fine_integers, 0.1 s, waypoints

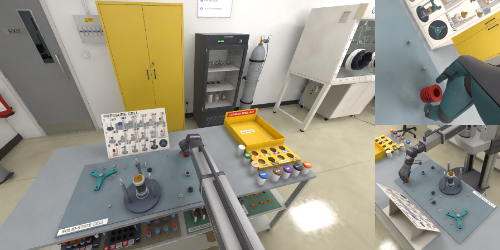R 752 230 36, 11 -14 -98, 78 63 0, 27, tips 15 16 122, 15 79 123, 6 36 87, -8 31 78, -18 32 70. Base. Camera 42 177 757, 82 4 -57, 5 -100 0
75195,23040,3595,12808,26865,-1166,2714,1469,1562,12230,1504,7915,12323,613,3638,8709,-849,3120,7837,-1821,3218,7033,0,0,0

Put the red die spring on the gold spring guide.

75181,23005,3580,12809,26867,-1166,2835,1464,1769,12230,1496,8169,12323,611,3572,8659,-849,3108,7785,-1780,3274,7035,17,-15,-3
